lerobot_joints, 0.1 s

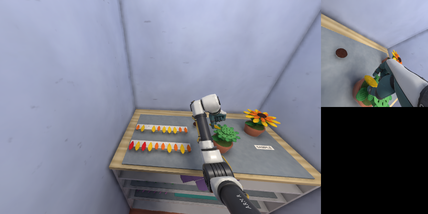R joints 44 15 84 -23 -105 28, 536 -441 169, -19 -15 -97, 62 -79 0, 18, tips 15 23 125, 15 70 125, 7 43 71, -10 40 63, -21 40 57. Torso joints 345. Base. Head -10 31. Camera 100 -20 626, 82 -15 -55, -17 -99 0
{"j1.pos": 44.3, "j2.pos": 15.5, "j3.pos": 83.6, "j4.pos": -23.3, "j5.pos": -104.7, "j6.pos": 28.3, "grip.pos": 19, "thumb_x.pos": 15.3, "thumb_y.pos": 23.1, "thumb_z.pos": 124.8, "index_x.pos": 15.4, "index_y.pos": 69.9, "index_z.pos": 125.4, "middle_x.pos": 6.5, "middle_y.pos": 42.6, "middle_z.pos": 70.9, "ring_x.pos": -9.5, "ring_y.pos": 40.1, "ring_z.pos": 63.5, "little_x.pos": -21.3, "little_y.pos": 40.2, "little_z.pos": 56.9, "t1.pos": 344.6, "forward.pos": 0.0, "left.pos": 0.0, "turn_left.pos": 0.0, "pan.pos": -9.9, "tilt.pos": 30.9}

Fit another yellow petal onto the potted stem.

{"j1.pos": 44.3, "j2.pos": 15.5, "j3.pos": 83.6, "j4.pos": -23.3, "j5.pos": -104.7, "j6.pos": 28.3, "grip.pos": 19, "thumb_x.pos": 15.3, "thumb_y.pos": 24.1, "thumb_z.pos": 124.8, "index_x.pos": 15.4, "index_y.pos": 70.1, "index_z.pos": 125.4, "middle_x.pos": 6.5, "middle_y.pos": 42.5, "middle_z.pos": 73.3, "ring_x.pos": -9.5, "ring_y.pos": 40.0, "ring_z.pos": 66.0, "little_x.pos": -21.3, "little_y.pos": 40.2, "little_z.pos": 58.4, "t1.pos": 344.6, "forward.pos": 0.0, "left.pos": 0.0, "turn_left.pos": 0.0, "pan.pos": -9.8, "tilt.pos": 30.9}
